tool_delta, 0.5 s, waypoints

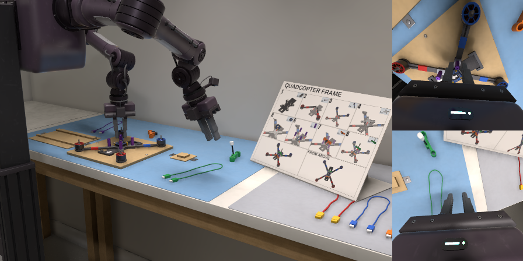R 49 363 1259, 38 92 4, 67 -25 -70, 22. L -288 440 1558, 0 100 1, 96 0 29, 19. Base. Camera 494, 0 26 96, 100 1 0

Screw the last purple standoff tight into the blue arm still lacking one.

R500500500500500500500 L500499500500501440481 B500500500
